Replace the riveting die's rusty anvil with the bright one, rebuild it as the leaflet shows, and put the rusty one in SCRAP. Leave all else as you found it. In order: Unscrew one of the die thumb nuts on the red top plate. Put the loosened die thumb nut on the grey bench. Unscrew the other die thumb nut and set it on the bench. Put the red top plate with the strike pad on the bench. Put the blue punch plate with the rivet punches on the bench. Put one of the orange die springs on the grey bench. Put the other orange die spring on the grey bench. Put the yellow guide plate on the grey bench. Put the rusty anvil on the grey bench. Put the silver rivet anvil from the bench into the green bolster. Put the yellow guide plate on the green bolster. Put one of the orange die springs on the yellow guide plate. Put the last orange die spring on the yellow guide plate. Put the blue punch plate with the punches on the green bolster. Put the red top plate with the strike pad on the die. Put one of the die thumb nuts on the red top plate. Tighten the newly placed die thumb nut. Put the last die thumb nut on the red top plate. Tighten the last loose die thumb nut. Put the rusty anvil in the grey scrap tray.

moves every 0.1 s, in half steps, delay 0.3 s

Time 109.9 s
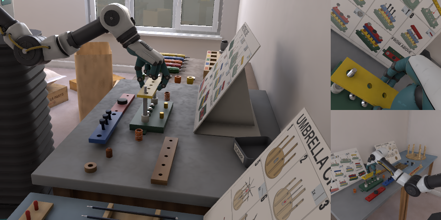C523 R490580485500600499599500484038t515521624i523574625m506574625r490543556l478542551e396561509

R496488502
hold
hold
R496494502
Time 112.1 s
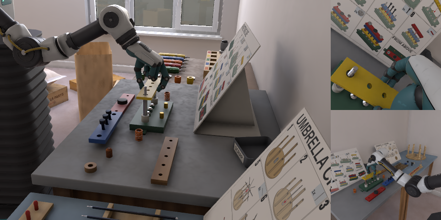C523 R490582485500600499599500484038t515521624i523574625m506574625r490543556l478542551e395563509

R498524503
R496508502
hold
hold
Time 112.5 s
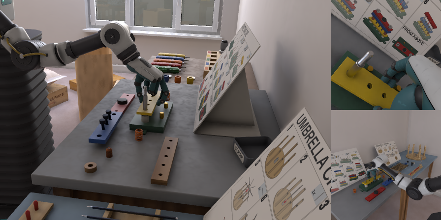C523 R490592485499600499599500484038t515521624i523574625m506574625r490543556l478542551e392566510

R499496502
Rt501531490i499484497
R499498502t501524494i499488498m500489497
Rt500508498i500496499m500496499
Rt500499500i500501500m500501500
Rt500497500i500503500m500503500
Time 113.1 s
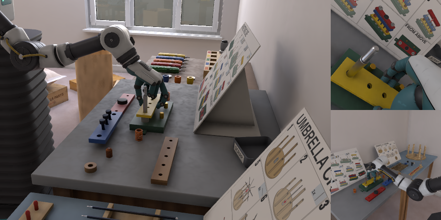C523 R490595485500600498599500484038t515521624i523574625m506574625r490543556l478542551e392566510

Rt500496500i500505500m500505500
Rt500493500i500507500m500507500r500498504l500498504
Rt500495500i500503500m500503500l500499503
Rr500498507l501498505
R498492503t501500500r500500504l501500503
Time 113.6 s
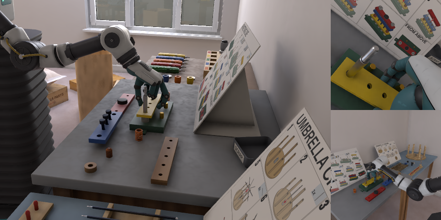C523 R490595485500600498599500484045t515517624i523577625m506577625r490543556l478542551e392566510

R498470503r500500504l500500503
R499444502t500501500l500500502
R497420500r500500502
R497410500r500500502l501500501
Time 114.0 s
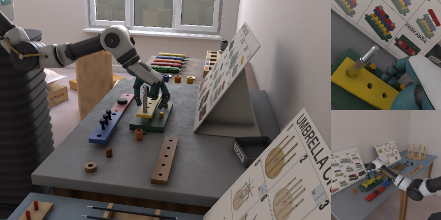C523 R490595485500600498599500484053t515512624i523580625m506581625r490541562l478540556e392566510

R499404502l501500501
R499406507t500505500i500495500m500495500r500499501l501499501
R508426535l500499501
R520448565t500505500i500495500m500495500
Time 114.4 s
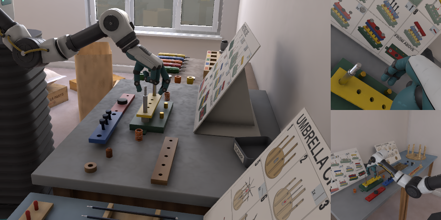C523 R490581485500600498599500484052t515513624i523580625m506581625r490541565l478540558e395562509

R530470588t500504500i500496500m500496500
R530486593501500498500t500499500i501500500m500500501
R529500595t500507499i500496499m500497499r500500499l501500499
R529512592t500502500i500499500m500498500r501500500l501500500
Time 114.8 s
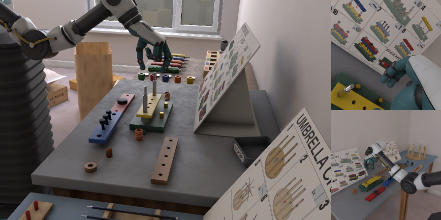C523 R492566492500600499599500484043t515518624i523575625m506576625r490540566l478539559e401556514

R526530582t501509499i499495500m500495499r500500499l500501499
R522552572502500501500t500499500i500501500m500501500r500500501l500500501
R516572554i500501500m500501500l500500501
R510580536
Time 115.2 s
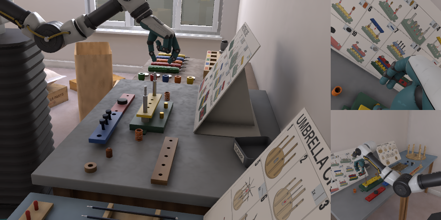C523 R499566511500600499599500483035t515522624i524572625m506572625r490540566l479539559e405553528

R504578521t500498501
R501560511500498497500
R498534503
hold
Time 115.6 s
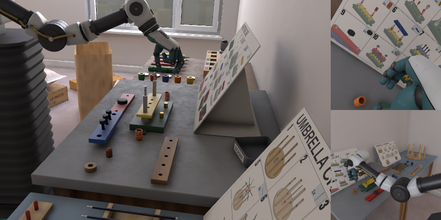C523 R503578522499600500599501483035t515522624i523572625m506572625r490540566l479539560e404555536

hold
hold
R497520500t500504499r500500499
R497542500t500508499i500498500m500498500r500500498l500500498
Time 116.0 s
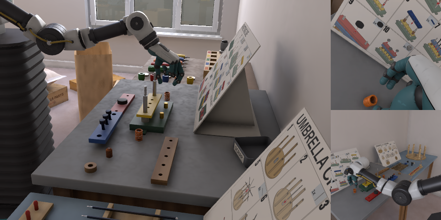C523 R504589524500600500599500484036t515521625i523572625m506572625r490540567l479539560e402557536

R496550502t500503499i500500501m500500501r500500499l501500500
R499536502t500505499i500498500m500498500r500500499l500500499
R496522502t500497501m500499500r500500501l500500501
hold
